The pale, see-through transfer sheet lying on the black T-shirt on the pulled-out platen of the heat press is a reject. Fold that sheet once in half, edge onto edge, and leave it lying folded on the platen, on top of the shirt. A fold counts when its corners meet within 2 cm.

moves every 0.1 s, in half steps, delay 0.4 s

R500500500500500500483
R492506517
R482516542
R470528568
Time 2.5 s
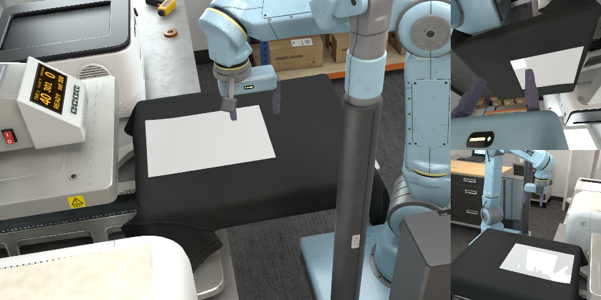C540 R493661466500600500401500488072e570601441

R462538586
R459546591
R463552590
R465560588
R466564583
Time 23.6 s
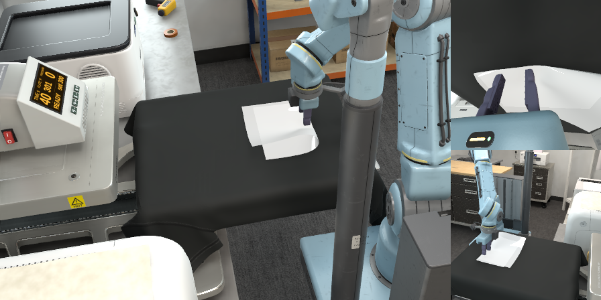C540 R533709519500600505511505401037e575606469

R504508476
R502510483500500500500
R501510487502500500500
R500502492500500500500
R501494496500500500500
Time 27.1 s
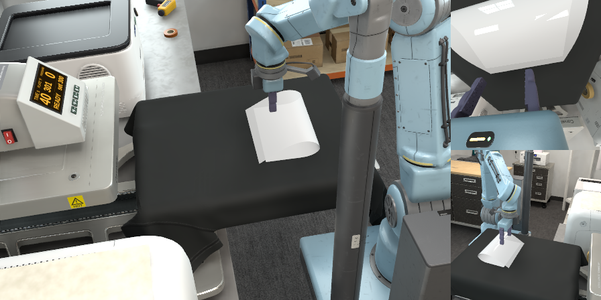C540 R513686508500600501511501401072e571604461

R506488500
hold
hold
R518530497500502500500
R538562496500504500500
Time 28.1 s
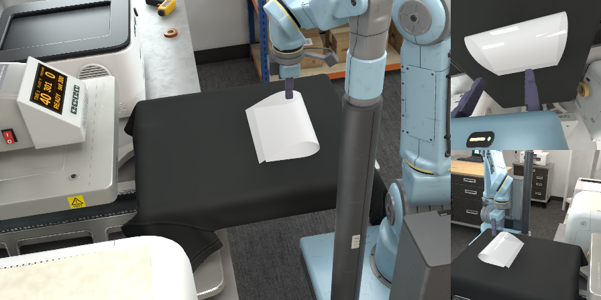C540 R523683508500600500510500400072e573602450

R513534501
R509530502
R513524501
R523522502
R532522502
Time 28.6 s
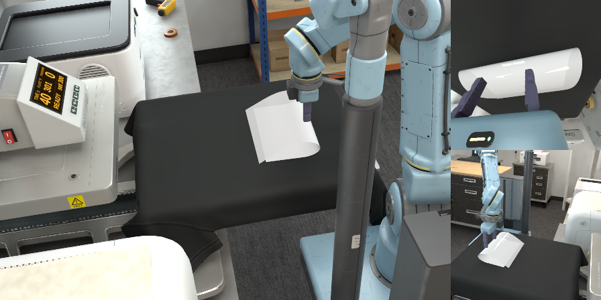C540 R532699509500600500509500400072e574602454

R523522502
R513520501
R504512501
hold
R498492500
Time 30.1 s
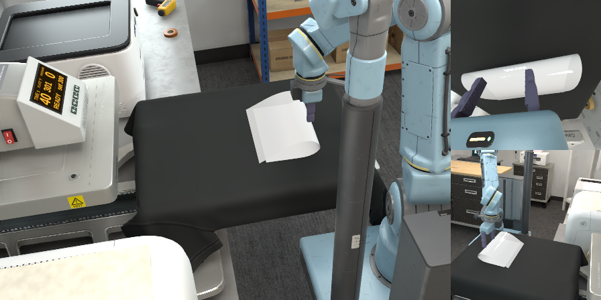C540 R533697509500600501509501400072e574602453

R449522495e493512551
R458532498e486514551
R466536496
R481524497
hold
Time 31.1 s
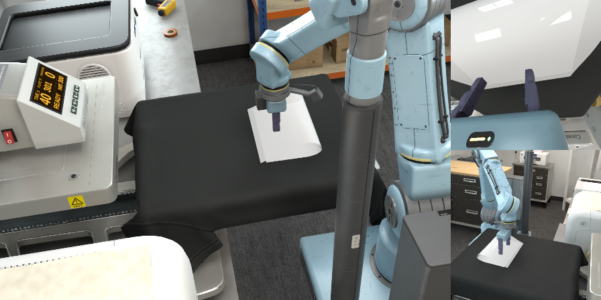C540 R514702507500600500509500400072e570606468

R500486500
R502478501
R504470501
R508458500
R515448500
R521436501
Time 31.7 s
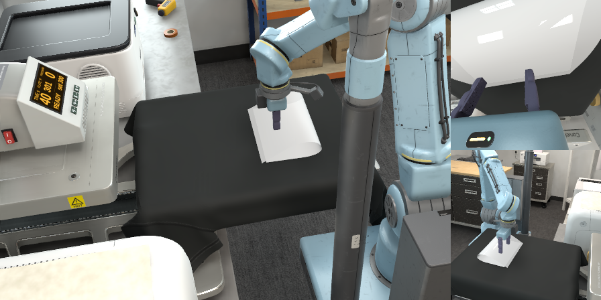C540 R514700507500600500509500400072e570605467

R523426502
R523430502
R521440503
R517456502
R513472501
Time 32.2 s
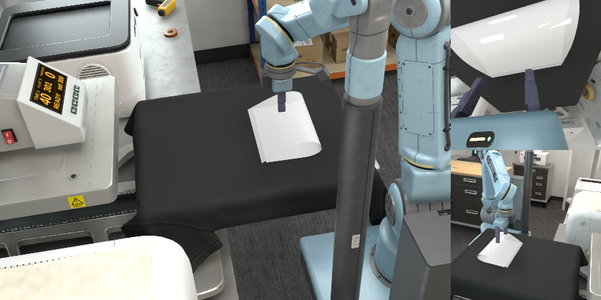C540 R518687507500600500509501400072e572603457

R506488500
hold
hold
hold
hold
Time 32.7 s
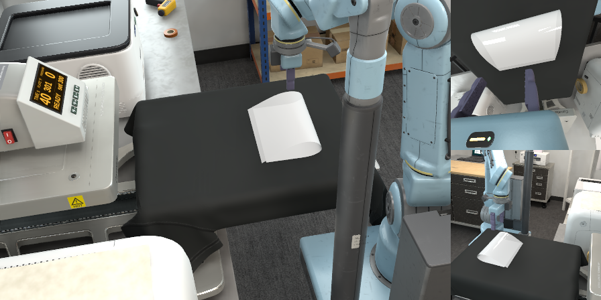C540 R523674508500600501509501400072e573601447

hold
hold
hold
hold
hold
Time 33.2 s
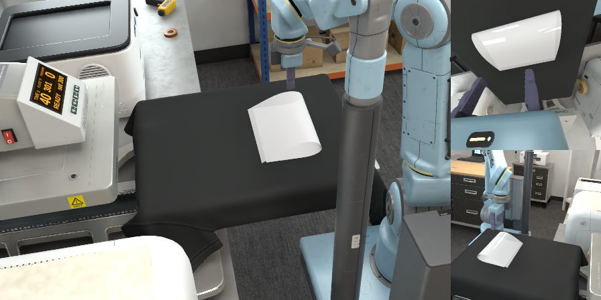C540 R523674508500600500509500400072e573601447

hold
hold
hold
hold
hold
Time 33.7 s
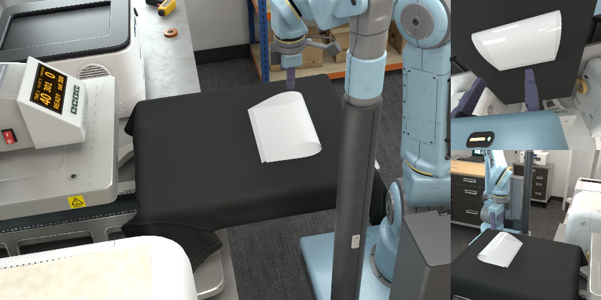C540 R523674508500600500509500400072e573601447

done
